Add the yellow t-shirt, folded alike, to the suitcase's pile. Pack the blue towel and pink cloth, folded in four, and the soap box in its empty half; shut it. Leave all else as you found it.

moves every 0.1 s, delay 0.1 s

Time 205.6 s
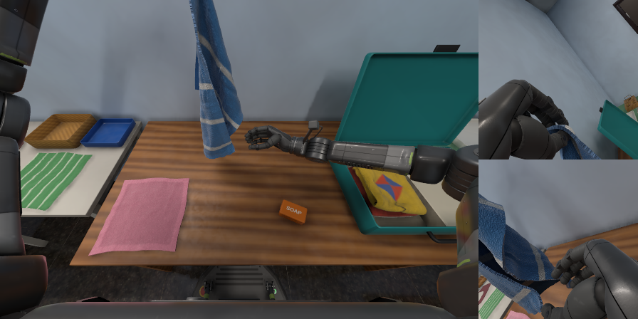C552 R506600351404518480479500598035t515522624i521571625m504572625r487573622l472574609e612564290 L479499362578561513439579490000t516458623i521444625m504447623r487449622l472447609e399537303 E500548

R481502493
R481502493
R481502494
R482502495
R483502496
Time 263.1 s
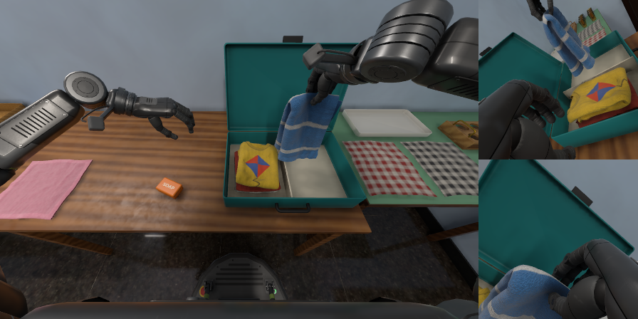C552 R548559352500597524501476597008t513538623i521561625m504561625r487558622l472558609e617527279 L454584347533594509409534477040t515480624i521426625m504425625r487425622l473424610e372562278 E500548

B487460500
B489465500
B491471500
B494478500
B496486500
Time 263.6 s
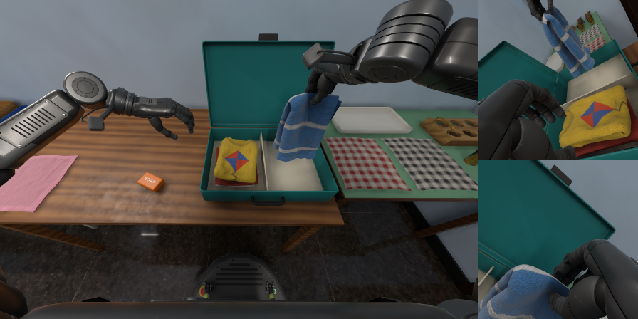C552 R548559352500597524501476597008t513538623i521561625m504561625r487558622l472558609e617527279 L454584347533594509409534477040t515480624i521426625m504425625r487425622l473424610e372562278 E500548

hold
hold
hold
hold
hold
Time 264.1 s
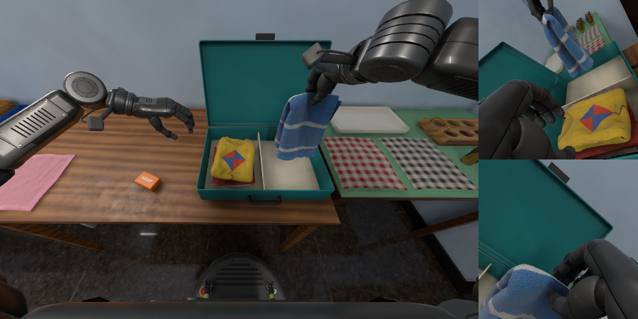C552 R548559352501597524501476597008t513538623i521561625m504561625r487558622l472558609e619527279 L454585347533594509409534477040t515480624i521426625m504425625r487425622l473424610e373562277 E500548

hold
hold
hold
hold
hold
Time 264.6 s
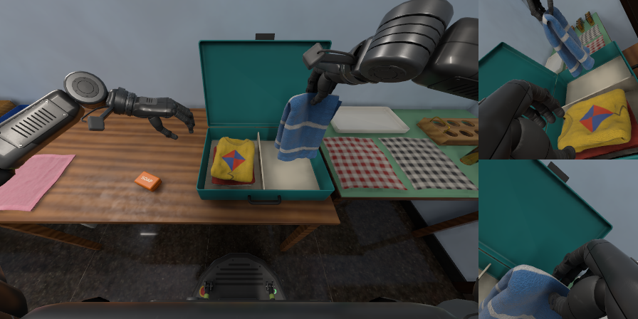C552 R548559352500597524501476597008t513538623i521561625m504561625r487558622l472558609e618527279 L454584347533594509409534477040t515480624i521426625m504425625r487425622l473424610e373562278 E500548

hold
hold
hold
hold
hold
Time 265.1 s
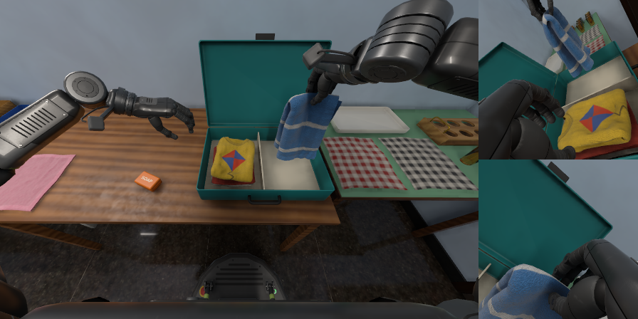C552 R548559352500597524501476597008t513538623i521561625m504561625r487558622l472558609e618527279 L454584347533594509409534477040t515480624i521426625m504425625r487425622l473424610e373562278 E500548

hold
hold
hold
hold
hold
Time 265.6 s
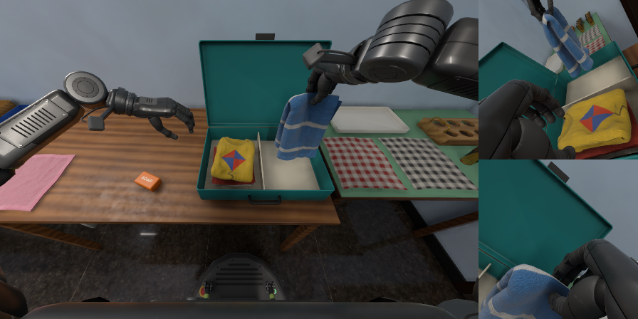C552 R548559352500597524501476597008t513538623i521561625m504561625r487558622l472558609e618527279 L454584347533594509409534477040t515480624i521426625m504425625r487425622l473424610e373562278 E500548

hold
hold
hold
hold
hold
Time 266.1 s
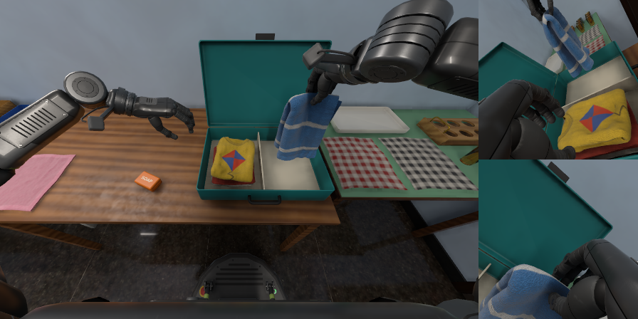C552 R548559352500597524501476597008t513538623i521561625m504561625r487558622l472558609e618527279 L454584347533594509409534477040t515480624i521426625m504425625r487425622l473424610e373562278 E500548

hold
R502501501
R504504504
R506508508
R507509509501500500500
